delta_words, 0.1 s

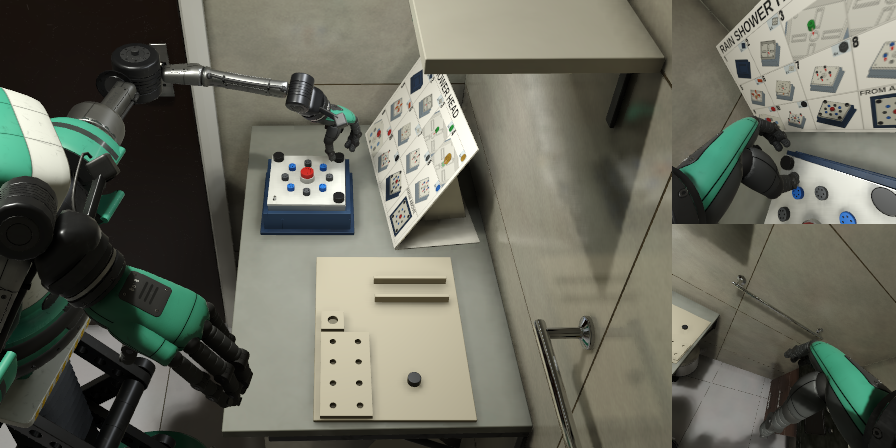R -146 607 435, 0 100 0, 98 0 -19, 96, tips 15 -12 123, 21 106 124, 4 106 125, -13 107 122, -28 104 102. L 20 1032 1329, 0 100 0, -72 0 -69, 40, tips 16 -19 124, 24 -74 125, 7 -75 125, -10 -41 62, -22 -40 55. Base. Camera 1154, 1 69 72, 100 -1 0

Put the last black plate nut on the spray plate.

R right 0t500500500 L right 13 up 3 near 48 cw 5 close 2t500500500i500500500m500501500r500500502l501500502 B500500500
